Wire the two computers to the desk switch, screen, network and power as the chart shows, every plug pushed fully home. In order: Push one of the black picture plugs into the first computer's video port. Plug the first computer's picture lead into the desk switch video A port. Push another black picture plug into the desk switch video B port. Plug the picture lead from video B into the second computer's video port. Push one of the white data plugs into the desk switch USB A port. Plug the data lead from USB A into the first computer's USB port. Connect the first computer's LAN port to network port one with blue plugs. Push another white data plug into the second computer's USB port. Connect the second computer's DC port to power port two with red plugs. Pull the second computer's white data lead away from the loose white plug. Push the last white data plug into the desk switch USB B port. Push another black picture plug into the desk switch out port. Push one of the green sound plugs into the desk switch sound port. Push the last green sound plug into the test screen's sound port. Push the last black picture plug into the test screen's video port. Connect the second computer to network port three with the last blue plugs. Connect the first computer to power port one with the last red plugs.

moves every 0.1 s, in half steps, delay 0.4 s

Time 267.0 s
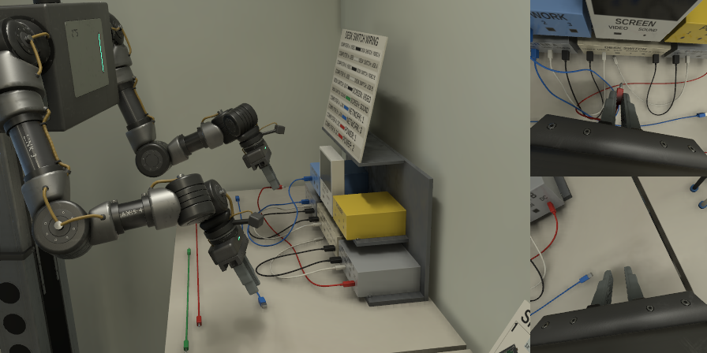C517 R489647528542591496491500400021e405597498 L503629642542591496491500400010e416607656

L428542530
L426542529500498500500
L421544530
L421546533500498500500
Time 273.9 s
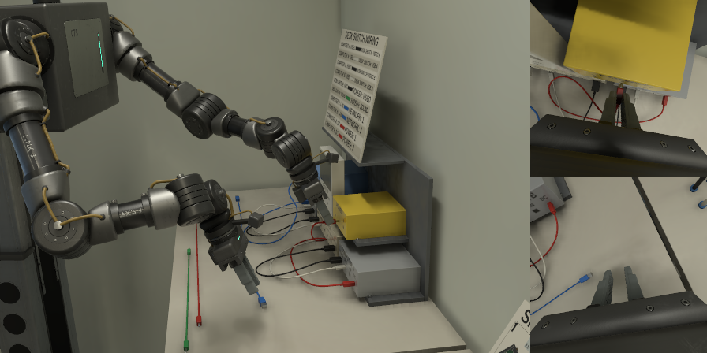C517 R489647528542591496491500400021e405597498 L536638596542591505512500401010e456575644

L520500501
L513500501
L506500501
L504500499
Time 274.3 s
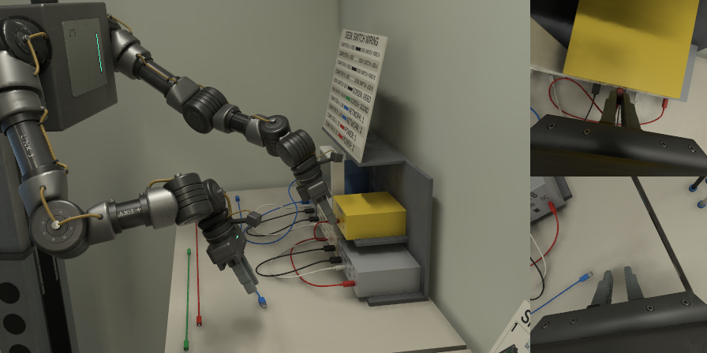C517 R489647528542590496491500400021e405597498 L539638597541591505512501401010e458571640

hold
hold
hold
hold
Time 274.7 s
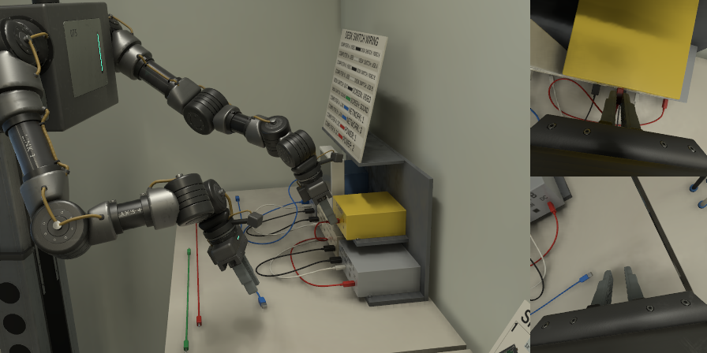C517 R489647528542591496491500400021e405597498 L539638597541591505512500401010e458572641

L503500501499500498512
L502500499
hold
hold
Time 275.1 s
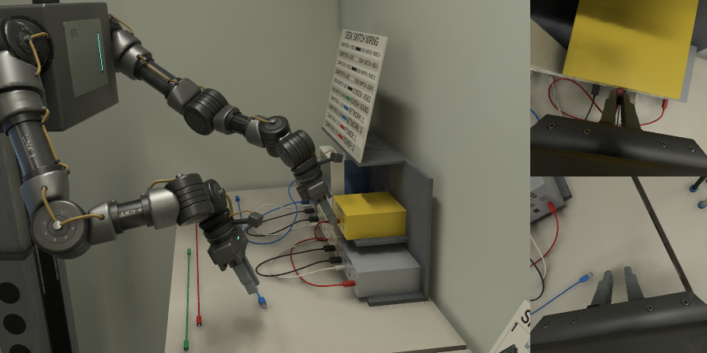C517 R489647528542591496491500400021e405597498 L539638597541591505512500401010e458572641

L497498499
L493496500
L479486498
L462472497
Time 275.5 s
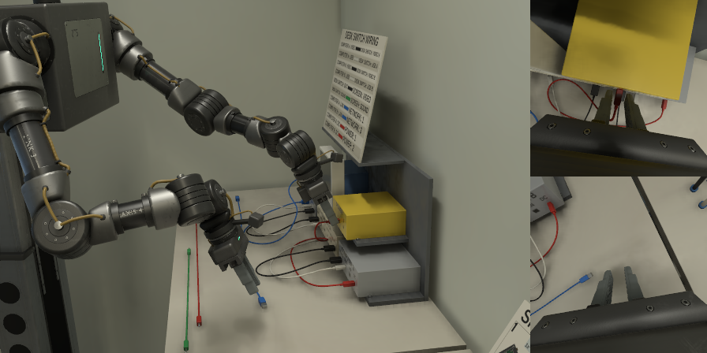C517 R490647528542591496491500400021e405597498 L539638596542591505512500401022e458572642

L444456497
L433452505501500502490
L428466530501498502500
L431490562501494504500
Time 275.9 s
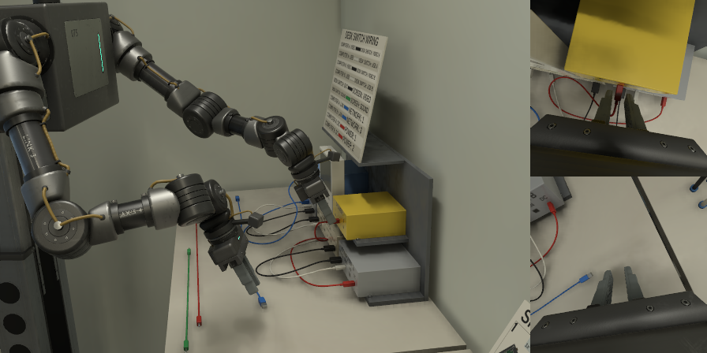C517 R489647528542591496491500400021e405597498 L536636596542591505512500401022e457574643

L449524588500488507500
L473550599500486510500
L492570598500482510500
L502578591498482511500
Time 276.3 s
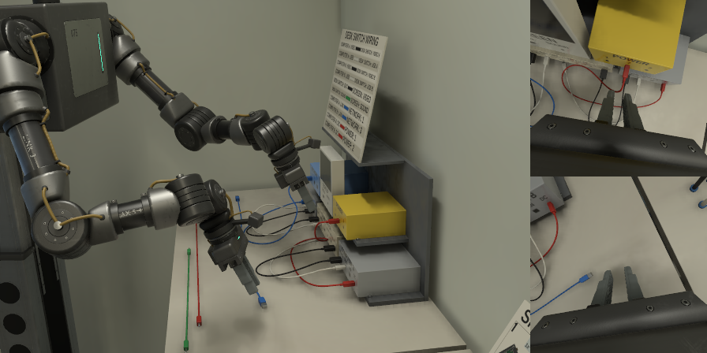C517 R489647527542591496491500400021e405597498 L523629599542591505512500401012e449585649

L507578588498482511500
L509574586498482511510
L510564581497482509500
L509558576497480509500e508496526
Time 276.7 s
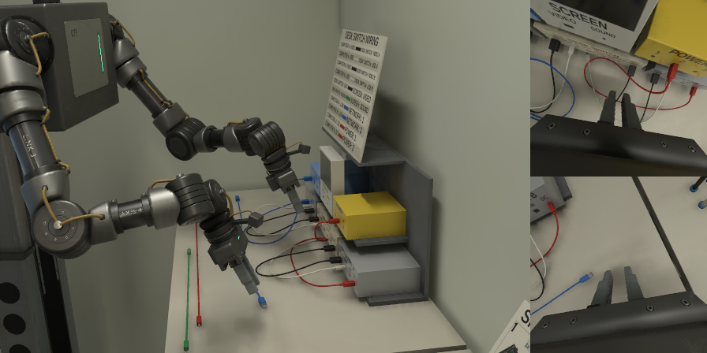C517 R489647528542591496491500400021e405597498 L518639617536593508522500403012e441595660

L510544564497482509490
L508532550496486508500
L506518530498492504500
hold
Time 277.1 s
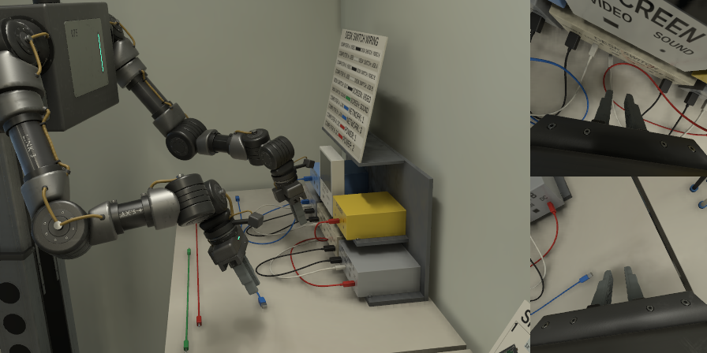C517 R489647528542591496491500400021e405597498 L520653634527596510534500406022e439596666

hold
hold
hold
hold
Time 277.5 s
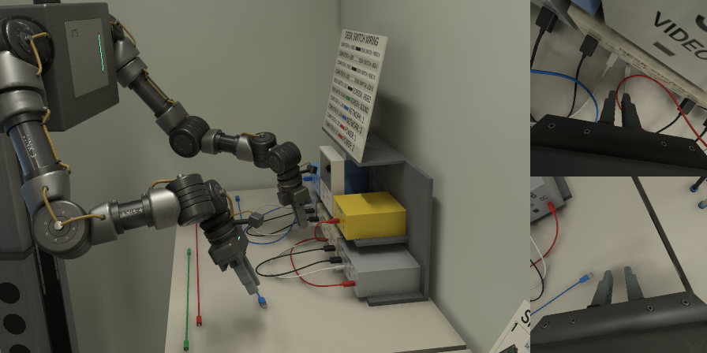C517 R489647528542591496491500400021e405598498 L521659642522597510542500409012e441595669

hold
L497514499500502500500
L493528497
L492536498500502500500
L496532498500502500500
L500530500
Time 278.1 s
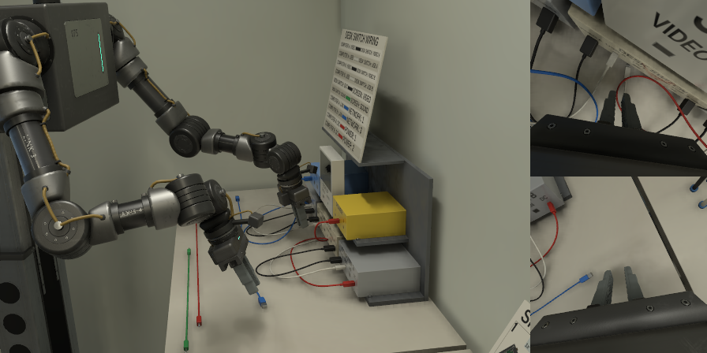C517 R489647528542591496491500400021e405598498 L521659642522597510542500409012e441595669

L503524501
L502522503
L504518502
L504516502
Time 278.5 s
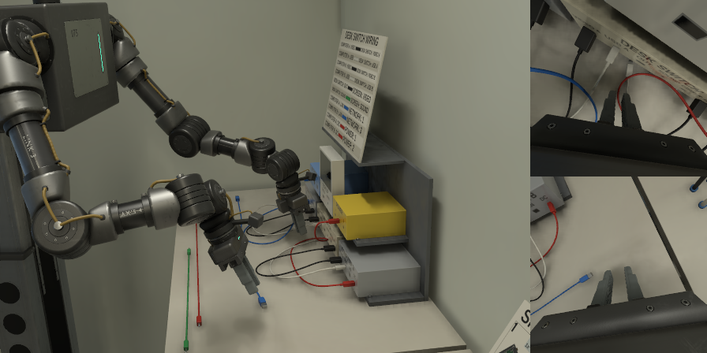C517 R489647528542591496491500400021e405598498 L520665642522597510541500409012e441595669

L503512501
L501508502
L500502500
hold
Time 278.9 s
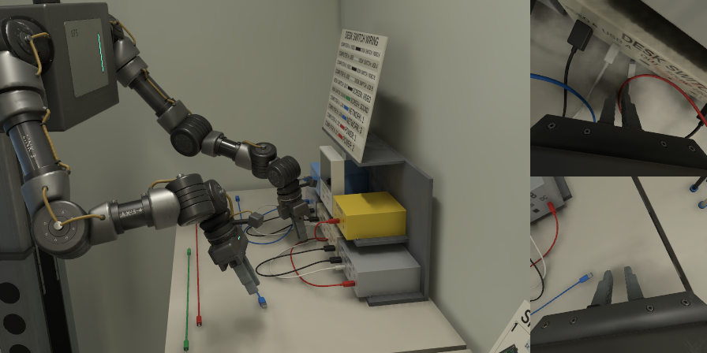C517 R489647528542591496491500400021e405598498 L521669642522597510540500408012e442594669

L500500500500500500488
hold
hold
hold
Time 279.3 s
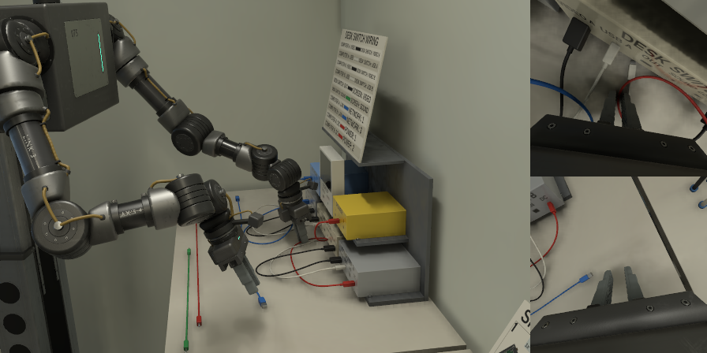C517 R489647528542591496491500400021e405597498 L521671642522597510540500408012e443593668

hold
hold
hold
L496494498
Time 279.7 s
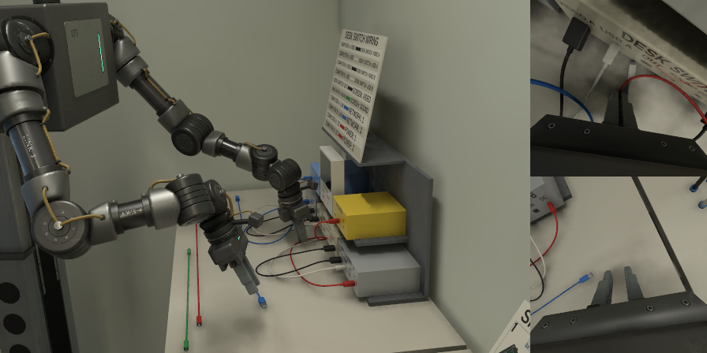C517 R489647528542591496491500400021e405598498 L521671642522597510540500408003e443593668

L489488495500498500500
L479488490500494500500
L468492486500490500500
L459496480500488500500
L457498476500486500500
L453498474500484500500
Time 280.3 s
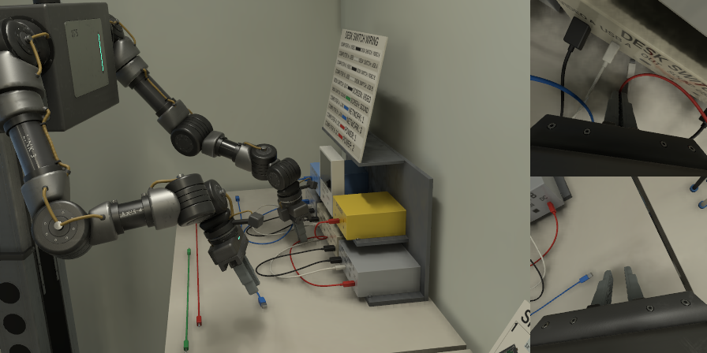C517 R489647528542591496491500400021e405597498 L521670642522597510541500409003e442594668

L452500472500480500500
L449500472500478500500
L449500472500476500500
L448500470501476502500
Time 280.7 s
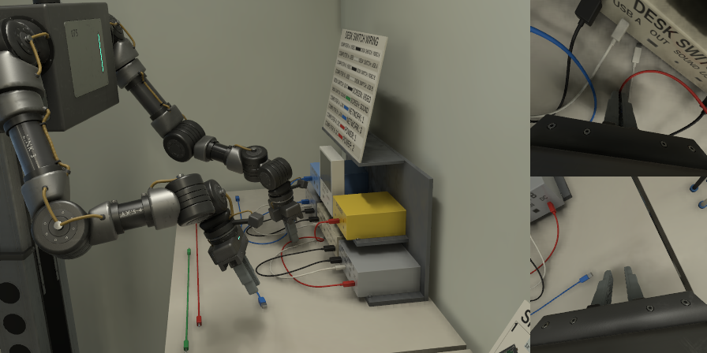C517 R489647528542591496491500400021e405598498 L514669638522597512548500412003e436598668

L450500469500476500500
L451502471500476500500
L450504474500476500500
L450510474501478502500
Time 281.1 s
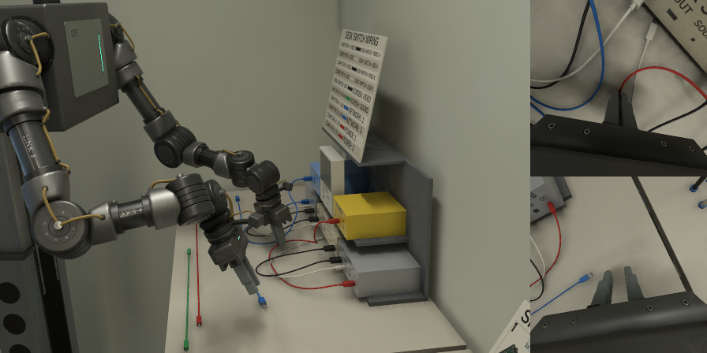C517 R489647528542591496491500400021e405597498 L504668633520597515560500420003e429602667

L453512474500480500510
L469510483500488500509
hold
hold
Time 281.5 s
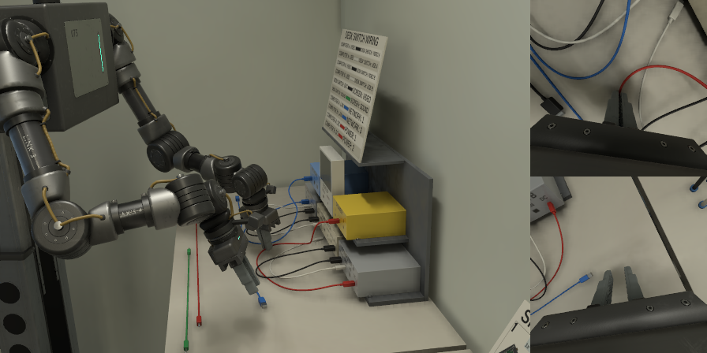C517 R489647528542591496491500400021e405597498 L494669627517597518572500431003e424605665

L500496500
L500478500
L500458500
L501444502
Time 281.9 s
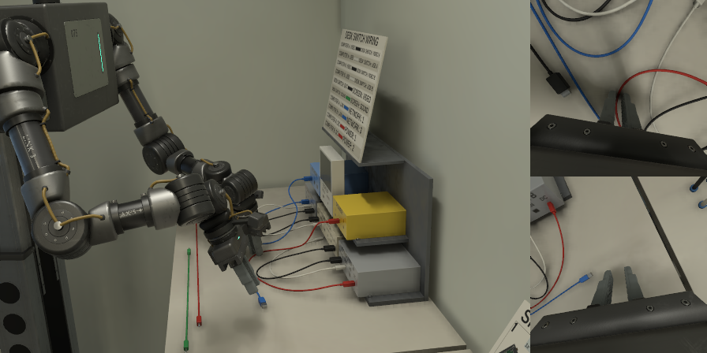C517 R489647527542591496491500400021e405597498 L487670623515597519578500438012e422606664

L498446501
L498464501
hold
L501500502
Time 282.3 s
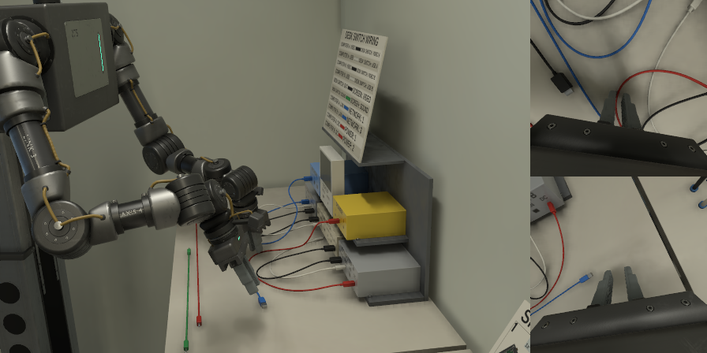C517 R489647528542591496491500400021e405597498 L488667623515597519578500438012e421606664

hold
hold
L514480503500502500507
L529462507502506499500
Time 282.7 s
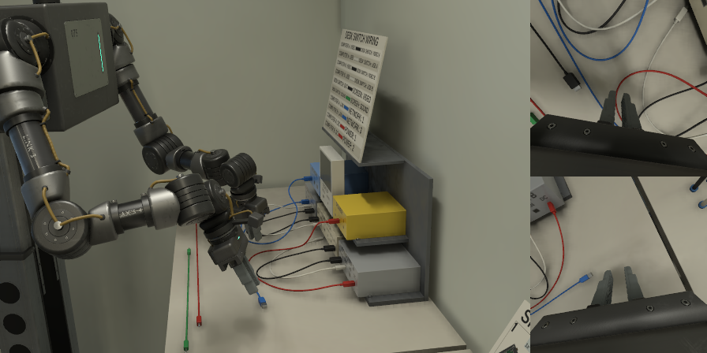C517 R489647528542591496491500400021e405598498 L487659623515597519578500438012e421606665

L541446510503508498500
L540446512505510497500
L545440513504510495500
L548436513505512497500
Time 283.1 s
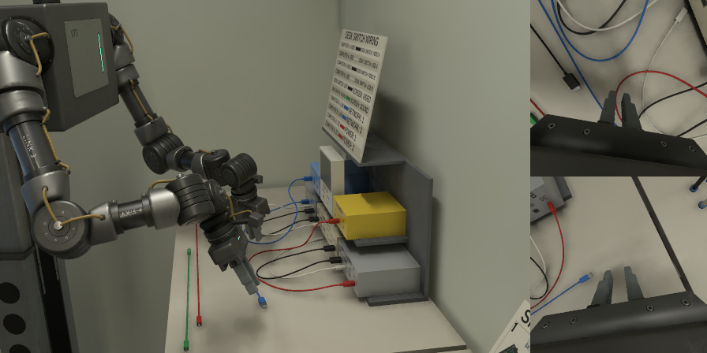C517 R489647528542591496491500400021e405598498 L488659624515597519578500437013e422606665

L556428515504512495500
L560430517505514494500
L573458525507518493500
L582498534507522493500
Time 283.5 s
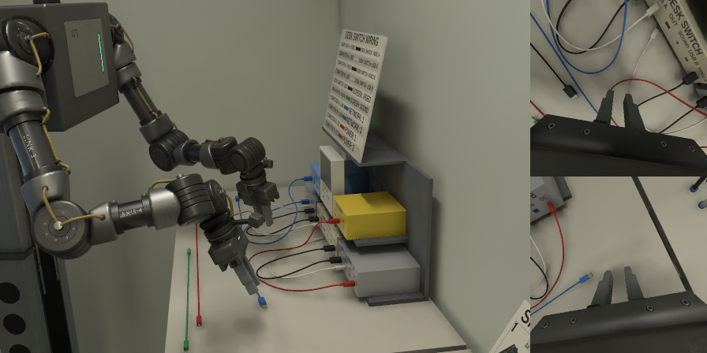C517 R489647528542591496491500400021e405598498 L496648626519596520574500433019e427603665

L579542538507520493500
L569572537504518492500
L560588534504516492500e528480522
L554590536504516492500e531478520
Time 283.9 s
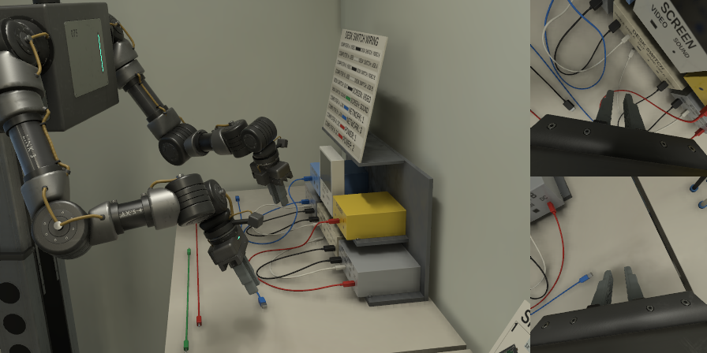C517 R489647528542591496491500400021e405597498 L508635629525594522567500426019e435599665

L545578534503514493500
L537566533501512494500
L521538520499508496500
L508516509
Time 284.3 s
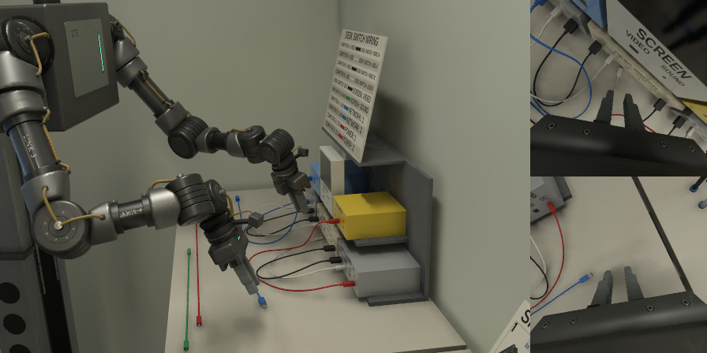C517 R489647528542591496491500400021e405598498 L523647637531592522557501418019e441595668

hold
L497500499500500500500
hold
hold
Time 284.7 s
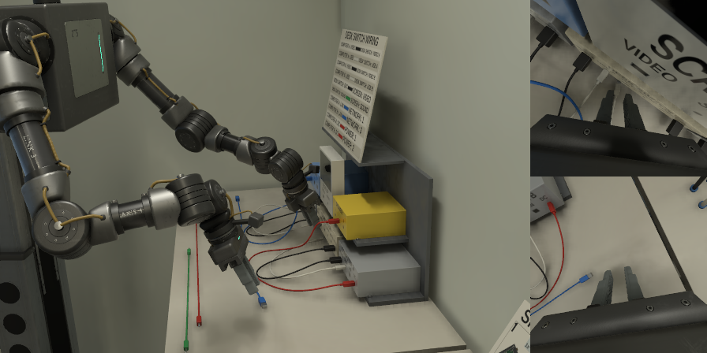C517 R489647528542591496491500400021e405598498 L530660643536591521550500413019e446591670

L504518502504500492500
L509532506507500485500
L508538509507500485500
L509534506505500489500
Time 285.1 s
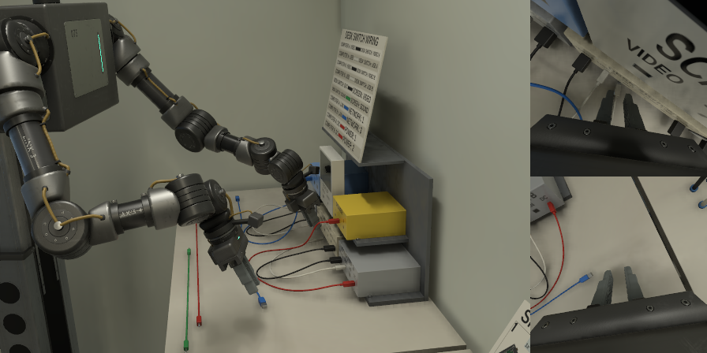C517 R489647528542591496491500400021e405598498 L530660643537591521550500413019e446591670

L504532502
L502528499
L498518501502500499500
hold
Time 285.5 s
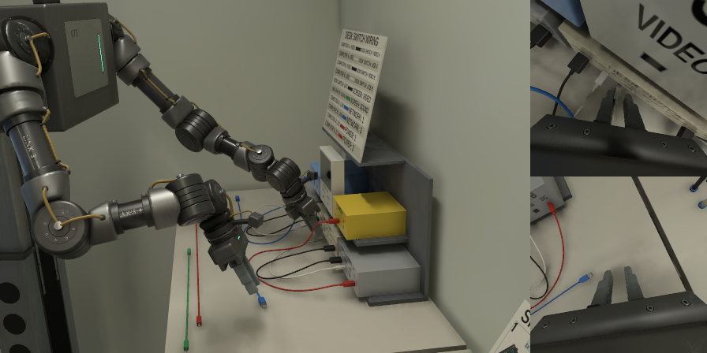C517 R489647528542591496491500400021e405598498 L531665644543587524550500413019e446591670

hold
L500500500500500500481
hold
hold
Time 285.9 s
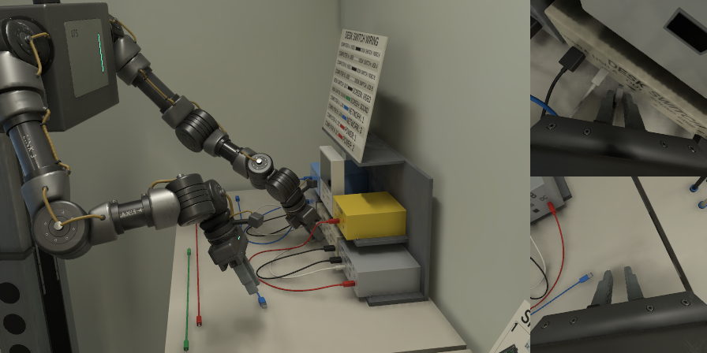C517 R489647528542591496491500400021e405598498 L532670644545586525550500413019e447590666

hold
L497498499
L494480499
L488460496500502500500
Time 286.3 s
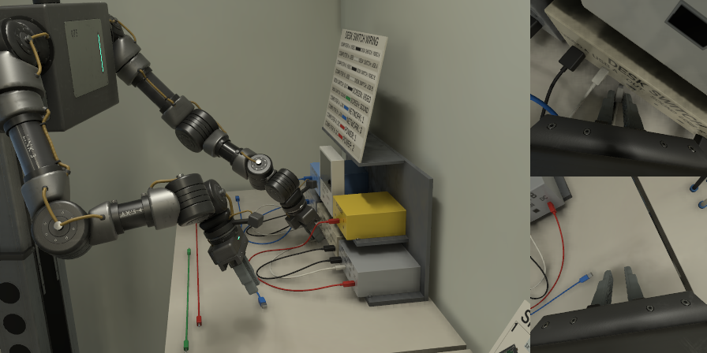C517 R489647528542591496491500400021e405598498 L532670644545586526550500413012e447590666

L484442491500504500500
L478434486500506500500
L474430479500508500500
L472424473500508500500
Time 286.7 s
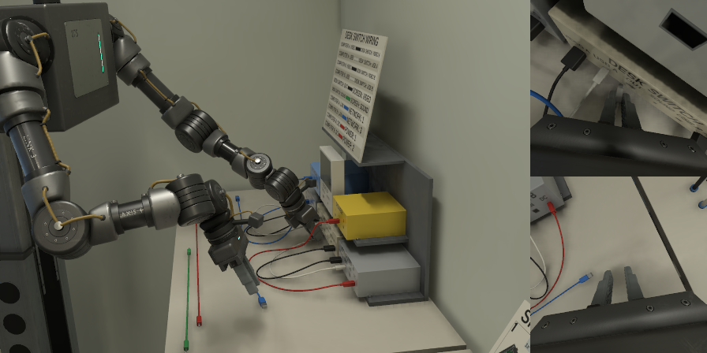C517 R489647527542591496491500400021e405598498 L531668644545586526549500413011e446591667

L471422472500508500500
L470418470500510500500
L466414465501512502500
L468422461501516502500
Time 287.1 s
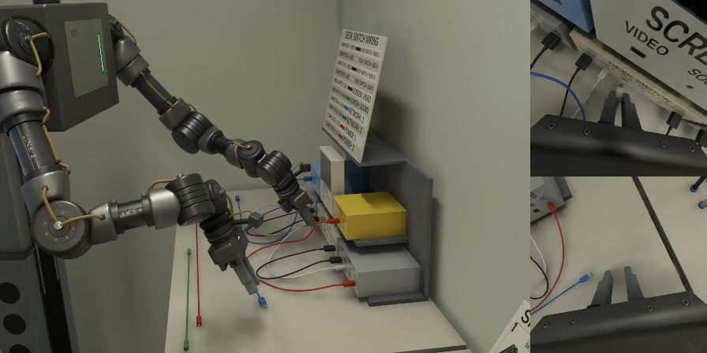C517 R489647528542591496491500400021e405598498 L527655640546586523545500411011e443593675

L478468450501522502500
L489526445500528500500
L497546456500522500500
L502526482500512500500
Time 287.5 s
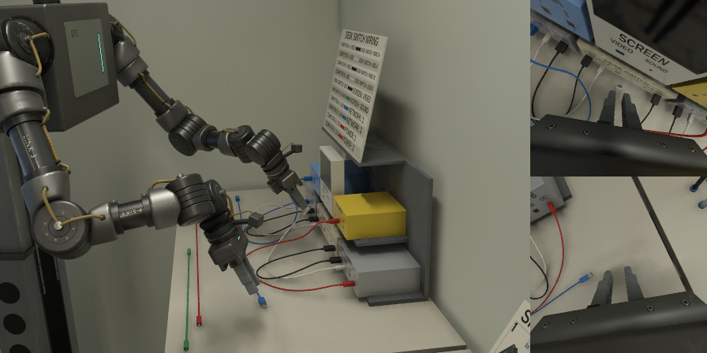C517 R489647528542591496491500400021e405598498 L521639634548586520539500408008e439596678

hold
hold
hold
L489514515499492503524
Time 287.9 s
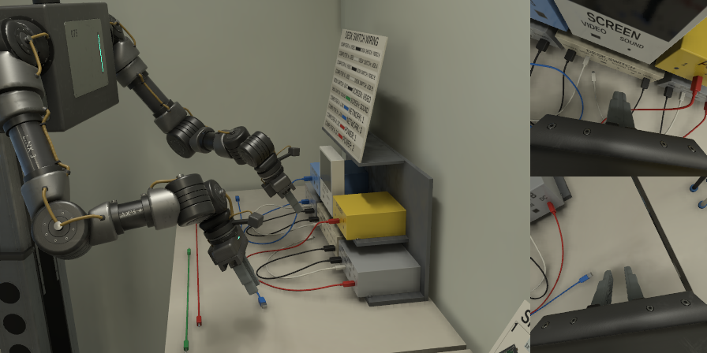C517 R489647527542591496491500400021e405598498 L519641625550586513524500403000e438597675

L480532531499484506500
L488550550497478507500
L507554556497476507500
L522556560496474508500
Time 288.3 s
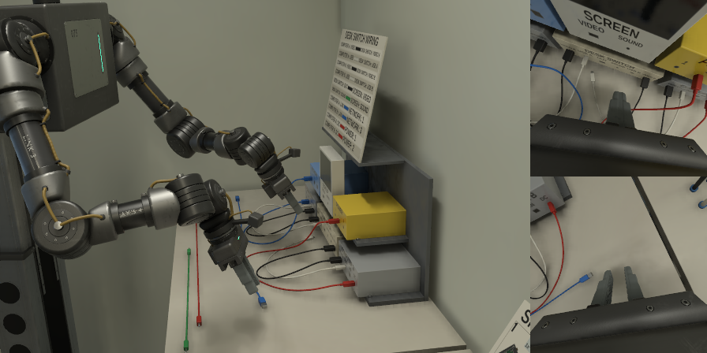C517 R489647528542591496491500400021e405598498 L519642625550586512524500403000e438597675

L527554557497476509500
L527544550497480507500
L523536540498482504500
L514520524
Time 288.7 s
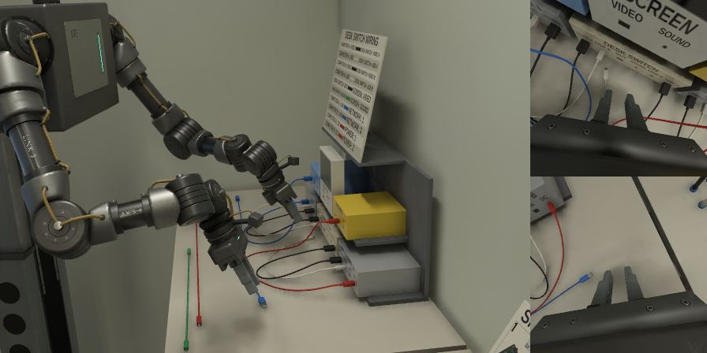C517 R489647528542591496491500400021e405598498 L517651635544588518538500408024e436598677

L505506511498496501500
hold
hold
L501500497
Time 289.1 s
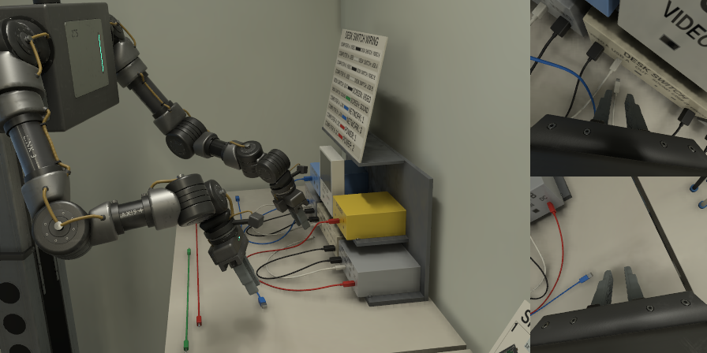C517 R489647527542591496491500400021e405598498 L522660644537590522551500414024e438597675

hold
hold
L505514504500498500500
L510530508500494500500
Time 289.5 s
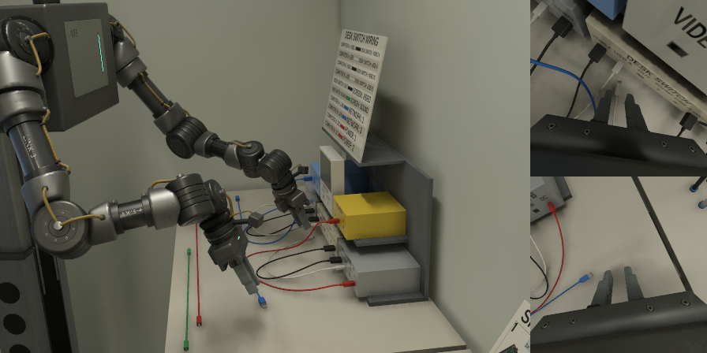C517 R489647528542591496491500400021e405598498 L523660645536591521551500414024e438597674

L511540509
L509538506500496500500
L504532502
L500528500
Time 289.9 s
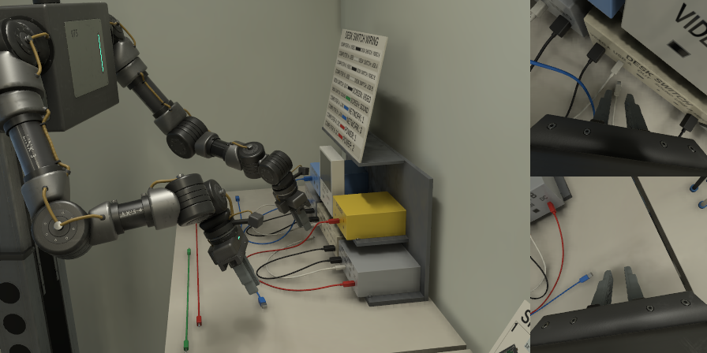C517 R489647528542591496491500400021e405598498 L523662645536591522552500414024e439597674

L498518501
hold
hold
L500500500500500500476
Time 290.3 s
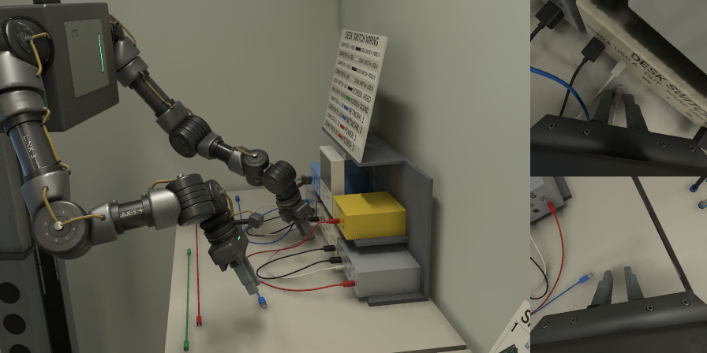C517 R489647528542591496491500400021e405598498 L525669646536591522554500416024e441595670

hold
hold
hold
hold
hold
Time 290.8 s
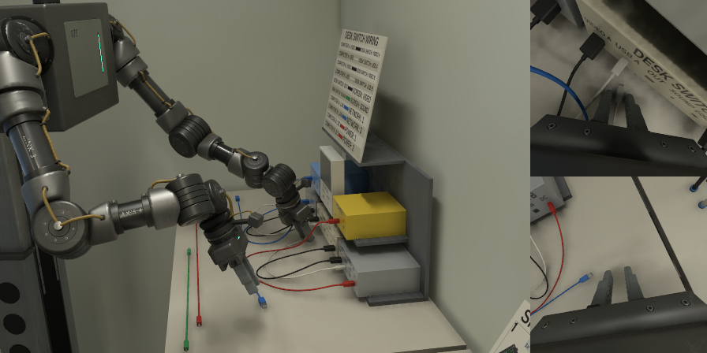C517 R489647528542591496491500400021e405598498 L525671646536591522554500416024e441595669

L500498500
L494482499
L486460497500504500500
L472444495500514500500
L462438490500526500500
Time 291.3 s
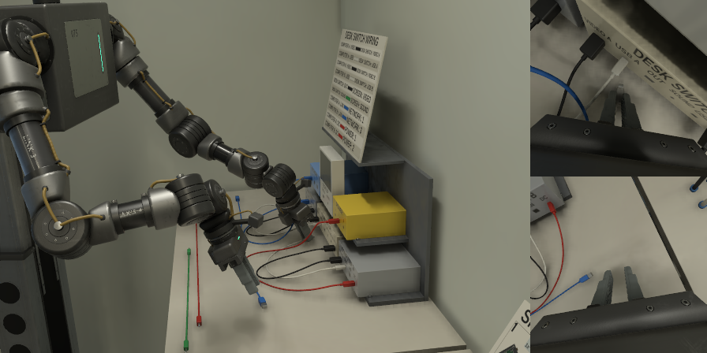C517 R489647528542591496491500400021e405598498 L525670646536591522554500416011e441595669

L464446472500536500500
L477460445500538500500
L495476416501538502500
L512492402501534502500e531484457
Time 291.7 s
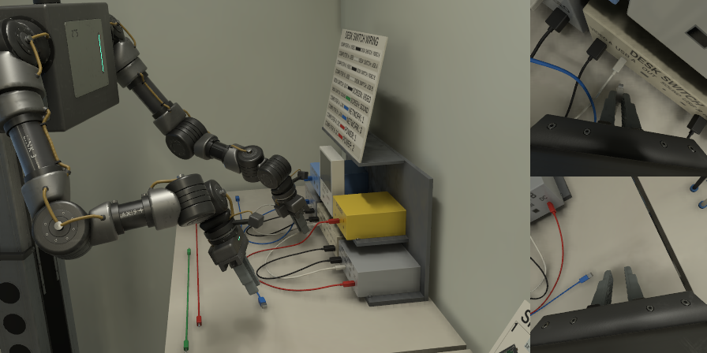C517 R489647527542591496491500400021e405598498 L521663645537591520549500413011e438597674

L529506405500528500500
L538516421500524500500
L545526452
L547532484
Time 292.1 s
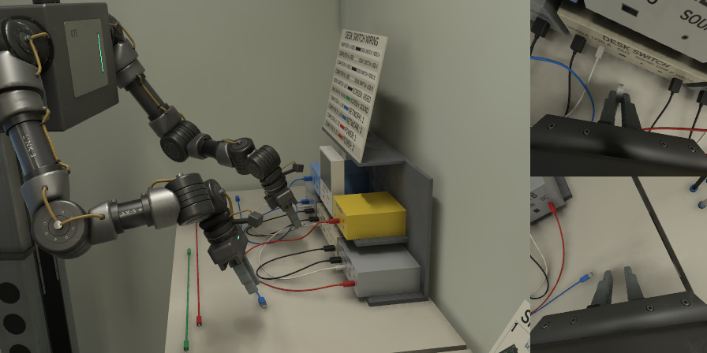C517 R489647528542591496491500400021e405598498 L518655633541591511525500403011e433600676

L546528503497502499500
L541518506
L526508506
hold
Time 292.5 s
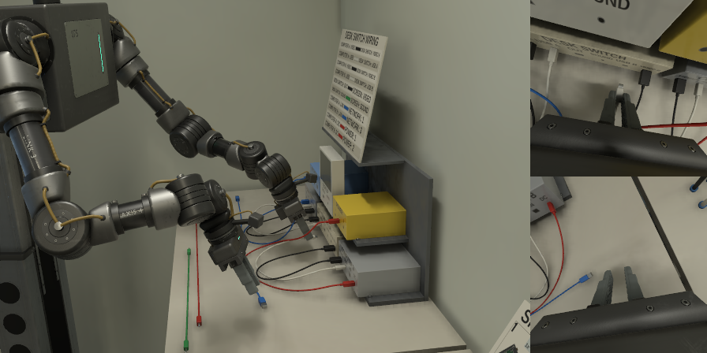C517 R489647528542591496491500400021e405598498 L526659620542591506512501401011e443594665

hold
hold
hold
L504500499
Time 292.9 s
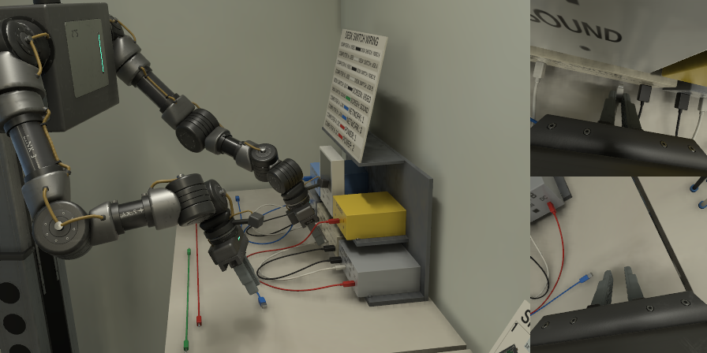C517 R489647528542591496491500400021e405598498 L532663621542591504511499401011e448588660

L507502500
L512500499
L513500501
L516498501
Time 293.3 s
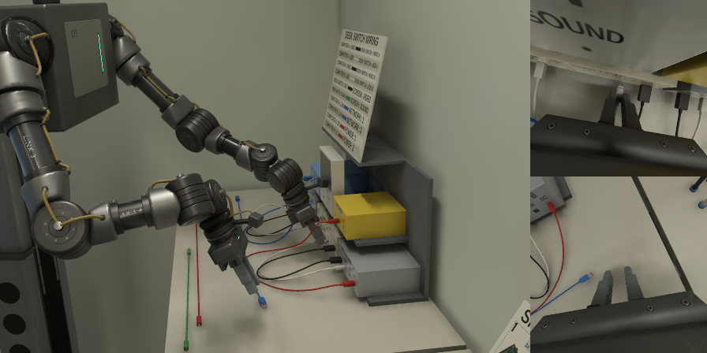C517 R489647528542591496491500400021e405598498 L532663621542591504511499401011e448588660

L518500502
L524500503
L527500503
hold
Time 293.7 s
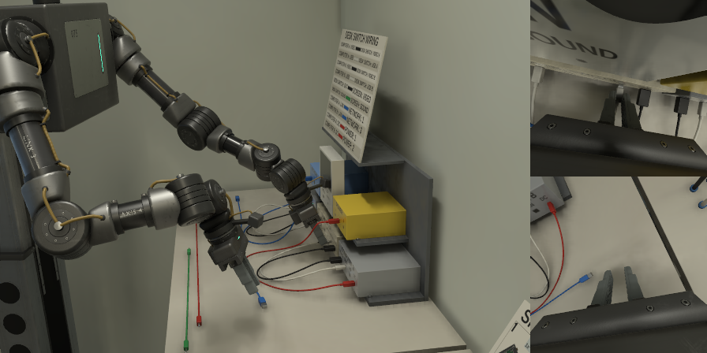C517 R489647528542591496491500400021e405598498 L534663621542591504511500401011e450587658

hold
L513500501
L506500501
hold
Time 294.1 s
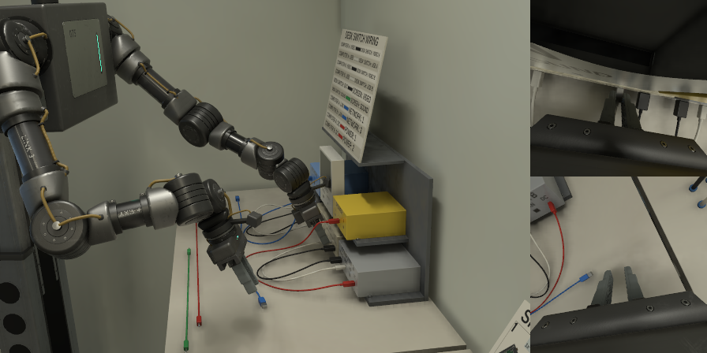C517 R489647528542590496491500400021e405598498 L536663621540591504511500401011e452584655

L506500501501500497500
hold
hold
hold
